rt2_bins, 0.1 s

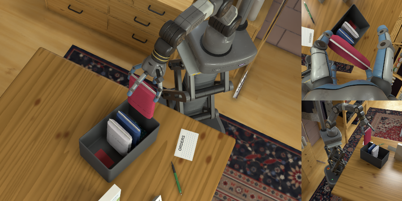R 282 -459 1291, 23 -43 -88, -89 -46 0, 106, tips 0 -62 125, 76 0 122, 0 57 124, -76 0 122. Camera 967 -814 2554, -43 25 -87, 33 94 11

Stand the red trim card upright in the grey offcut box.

0 130 128 125 128 128 128 71 128 128 128 128 128 128 128 128 128 128 128 128
